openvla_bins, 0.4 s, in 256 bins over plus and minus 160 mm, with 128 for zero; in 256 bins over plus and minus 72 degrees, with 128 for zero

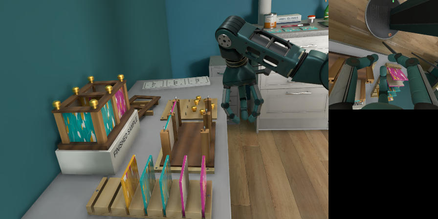R 229 21 777, 16 98 12, -33 17 -93, 28, tips 0 -22 153, 19 11 153, -19 11 153. Base. Camera 525, -11 -91 -40

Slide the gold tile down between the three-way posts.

38 148 104 134 107 122 48 128 128 128 128 128 128 128 128 128 128 128 128
